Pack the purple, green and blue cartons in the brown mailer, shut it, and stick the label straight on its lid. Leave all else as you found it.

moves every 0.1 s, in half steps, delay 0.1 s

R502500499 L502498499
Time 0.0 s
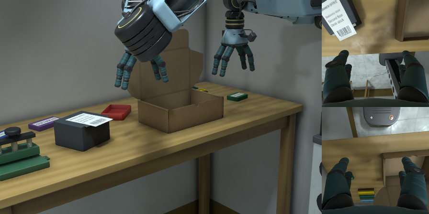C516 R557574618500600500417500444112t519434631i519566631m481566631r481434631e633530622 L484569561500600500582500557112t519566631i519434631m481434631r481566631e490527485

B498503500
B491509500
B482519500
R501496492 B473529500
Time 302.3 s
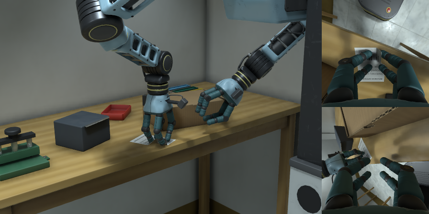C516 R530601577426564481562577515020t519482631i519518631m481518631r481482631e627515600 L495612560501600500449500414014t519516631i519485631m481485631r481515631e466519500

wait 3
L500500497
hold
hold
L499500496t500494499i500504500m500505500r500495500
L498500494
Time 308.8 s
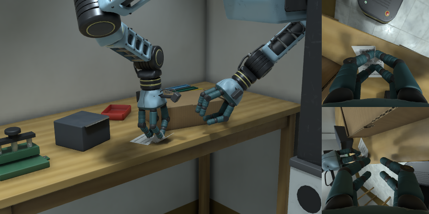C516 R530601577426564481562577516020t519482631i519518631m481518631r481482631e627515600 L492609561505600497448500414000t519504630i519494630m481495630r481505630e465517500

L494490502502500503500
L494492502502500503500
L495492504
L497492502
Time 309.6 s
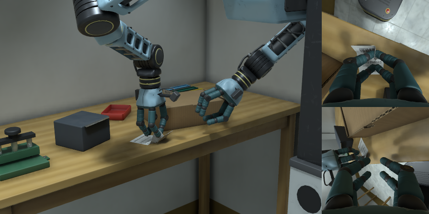C516 R530601577426564481562577515020t519482631i519518631m481518631r481482631e627515600 L491608561503600498449500414000t519504630i519494630m481495630r481505630e464516500

hold
hold
hold
hold
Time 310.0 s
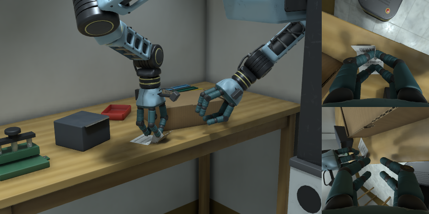C516 R530601577426564481562577515020t519482631i519518631m481518631r481482631e627515600 L491608561503600498449500414000t519504630i519494630m481495630r481505630e464516500

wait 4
L498492501
L498490501
Lt499480488i501533475
Li501533475
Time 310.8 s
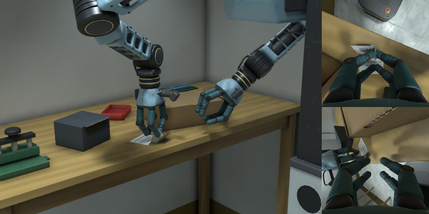C516 R530601577426564481562577515020t519482631i519518631m481518631r481482631e627515600 L491608562503600498449500414000t519504630i519494630m481495630r481505630e464516500

Li501533475
Li501533474
Li501533474
Li501533474
Li501533474
Li501533474
Li501533474
Li501533474
Li501533474
Li502533474
Li502533474
Li502533474
Li502533474
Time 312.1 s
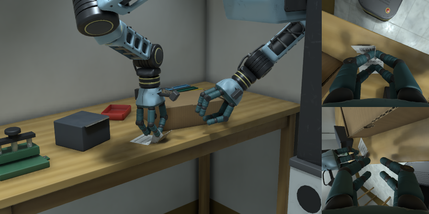C516 R530601577426564481562577515020t519482631i519518631m481518631r481482631e627515600 L491607562503600498449500414000t519504630i519494630m481495630r481505630e464516500

Li502533474
L502490499i502533474
Li502533474
Li502533474
Li502533474
Lt499479487i502533474
L502490499i502533474
Li502533474
Li502533474
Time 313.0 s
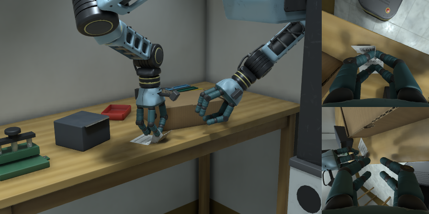C516 R530601577426564481562577515020t519482631i519518631m481518631r481482631e627515600 L491607562503600498449500414000t518504630i519494630m481495630r481505630e464516500

Li502533474
Li502533474
Li502533474
Li502533474
Li502533474
Li501533474
Li501533474
Li501533474
Li501533474
L500490497i501533474
Li501533474
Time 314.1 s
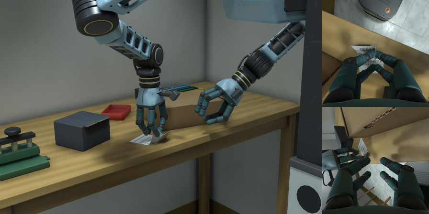C516 R530601577426564481562577515020t519482631i519518631m481518631r481482631e627515600 L491607562503600498449500414000t518504630i519494630m481495630r481505630e464516500

L502488499i501533474
Li501533474
L502488499i501533474
Li501533474
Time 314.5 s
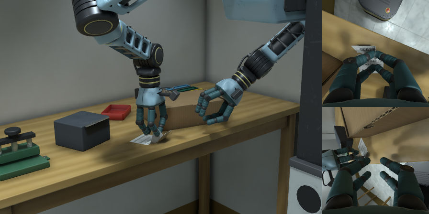C516 R530601577426564481563577515020t519482631i519518631m481518631r481482631e627515600 L491607562503600498449500414000t518504630i519494630m481495630r481505630e464516500

Lt500479487i501533474
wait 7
L500488497
L500486497
hold
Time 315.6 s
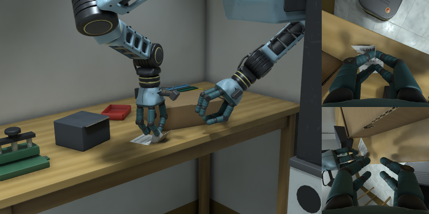C516 R530601577426564481563577515020t519482631i519518631m481518631r481482631e627515600 L491607562503600498449500414000t518504630i519494630m481495630r481505630e464516500

hold
hold
hold
hold
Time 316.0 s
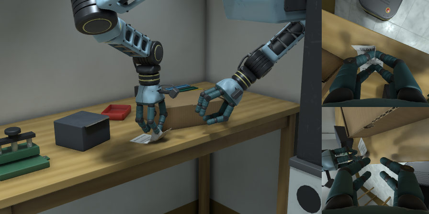C516 R530601577426564481562577516020t519482631i519518631m481518631r481482631e627515600 L491605562503600499449500414000t518504630i519494630m481495630r481505630e464515499

R500500500
hold
hold
hold
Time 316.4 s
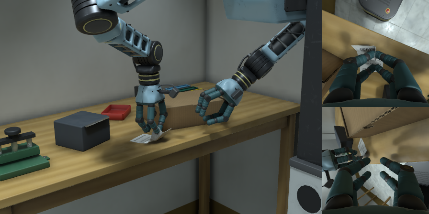C516 R530601577426564481562577515020t519482631i519518631m481518631r481482631e627515600 L491605562503600498449500414000t518504630i519494630m481495630r481505630e464515500

hold
hold
hold
hold
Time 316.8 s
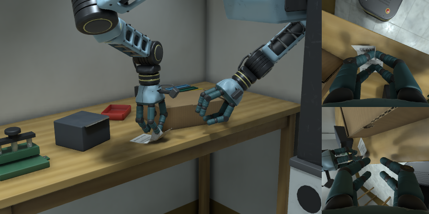C516 R530601577426564481562577515020t519482631i519518631m481518631r481482631e627515600 L491605562503600498449500414000t518504630i519494630m481495630r481505630e464515499

hold
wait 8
L499496498
L496492501
L496488501
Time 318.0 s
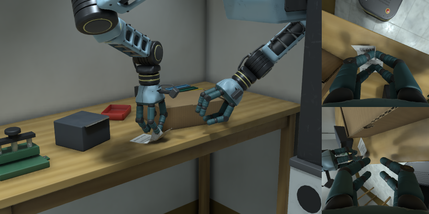C516 R530601577426564481562577515020t519482631i519518631m481518631r481482631e627515600 L491605562503600498449500414000t518504630i519494630m481495630r481505630e464515499

L496488501
L496488501
L496488501
L496486501t501480488i499534474
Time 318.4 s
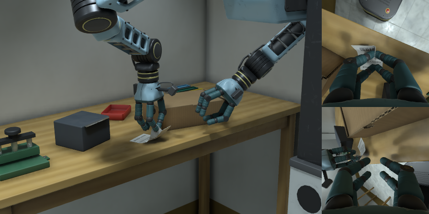C516 R530601577426564481562577515020t519482631i519518631m481518631r481482631e627515600 L490604562503600498449500414000t518504630i519494630m481495630r481505630e463514499

L494488502
L494488502
L494490502
L494490502
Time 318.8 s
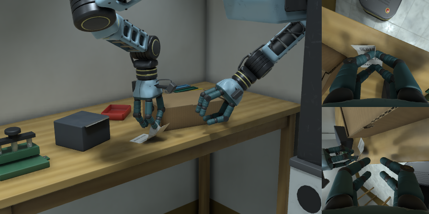C516 R530601577426564481562577515020t519482631i519518631m481518631r481482631e627515600 L489602563503600498449500414000t519504630i519494630m481495630r481505630e463513499

L492490503
L491490502
L491490502
L491492502
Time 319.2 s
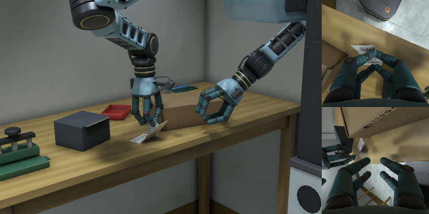C516 R530601577426564481562577515020t519482631i519518631m481518631r481482631e627515600 L488600564503600498449500414000t519504630i519494630m481495630r481505630e462513499

L491492504
L491494504
L491494504
L490496503
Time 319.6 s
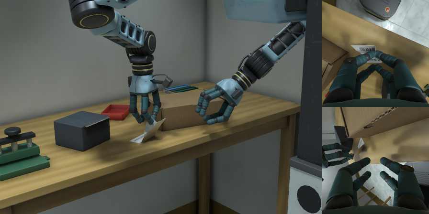C516 R530601577426564481562577515020t519482631i519518631m481518631r481482631e627515600 L486599565504600498449500414000t519504630i519494630m481495630r481505630e462512499

L490496503
L492496503
L496496501
L497496500
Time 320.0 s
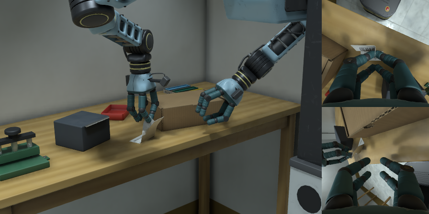C516 R530601577426564481562577515020t519482631i519518631m481518631r481482631e627515600 L484598565504600498449500414000t519504630i519494630m481495630r481505630e462512500

hold
L500496497
hold
hold
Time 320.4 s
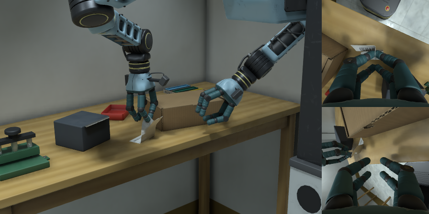C516 R530601577426564481562577515020t519482631i519518631m481518631r481482631e627515600 L484598566503600498449500414000t519504630i519494630m481495630r481505630e462511500

hold
L500494497
hold
L502496499
L502500499
